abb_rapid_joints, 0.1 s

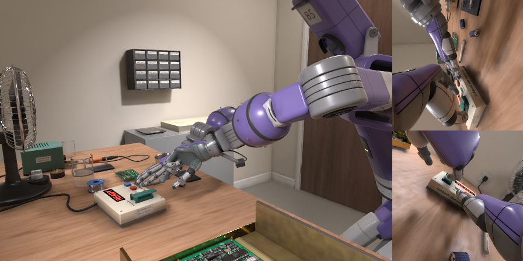R joints 105 -4 -92 47 -110 29 -168, 661 180 3, 17 18 -97, 67 70 24, 29, tips 55 104 74, 26 142 99, 5 153 101, -18 145 98. L joints -48 125 55 111 16 -55 36, 620 293 78, 51 63 -59, -78 63 0, 24, tips 15 -20 124, 15 -75 125, 6 -43 74, -10 -40 66. Torso joints 391. Camera 406 975 350, 20 -96 -18, -98 -20 -2
T_ROB_R: MoveAbsJ [104.8,-3.9,-91.7,47.0,-109.9,29.1,-167.7], vmax, fine, tool0;
T_ROB_R: g_MoveTo 29.0;
T_ROB_R: Set_thumb [55.4,103.7,74.0];
T_ROB_R: Set_index [26.2,142.0,99.0];
T_ROB_R: Set_middle [4.8,153.3,101.2];
T_ROB_R: Set_ring [-17.9,144.6,97.5];
T_ROB_L: MoveAbsJ [-48.2,124.5,55.4,111.1,15.6,-54.8,35.9], vmax, fine, tool0;
T_ROB_L: g_MoveTo 24.3;
T_ROB_L: Set_thumb [15.2,-19.7,124.0];
T_ROB_L: Set_index [15.1,-74.5,125.3];
T_ROB_L: Set_middle [5.9,-43.3,74.3];
T_ROB_L: Set_ring [-10.1,-40.2,66.3];
Set_torso [390.7];

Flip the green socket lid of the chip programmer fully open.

T_ROB_R: MoveAbsJ [103.5,-5.0,-91.8,44.4,-108.8,28.0,-169.9], vmax, fine, tool0;
T_ROB_R: g_MoveTo 29.1;
T_ROB_R: Set_thumb [55.6,103.7,73.9];
T_ROB_R: Set_index [26.3,143.8,96.3];
T_ROB_R: Set_middle [4.8,154.3,101.2];
T_ROB_R: Set_ring [-17.2,144.3,97.5];
T_ROB_L: MoveAbsJ [-49.7,124.8,55.1,108.8,14.2,-52.9,36.8], vmax, fine, tool0;
T_ROB_L: g_MoveTo 24.4;
T_ROB_L: Set_thumb [15.4,-19.6,124.0];
T_ROB_L: Set_index [14.9,-74.7,124.9];
T_ROB_L: Set_middle [5.9,-43.4,74.0];
T_ROB_L: Set_ring [-10.1,-40.6,66.1];
